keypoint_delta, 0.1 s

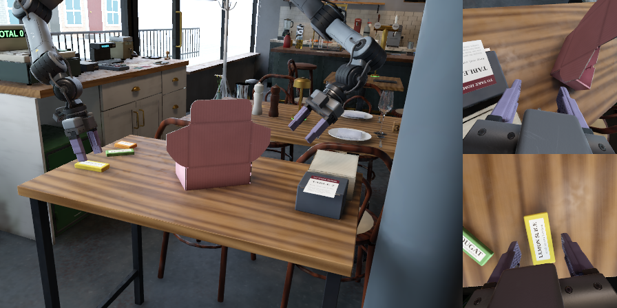R -427 436 1147, 26 96 -7, -28 1 -96, 69. L 215 305 1053, -63 74 -22, -57 -25 79, 61. Camera 1305, 2 34 94, 100 -5 0

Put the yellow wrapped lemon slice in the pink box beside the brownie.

R498526501499499494501499503 L500500500
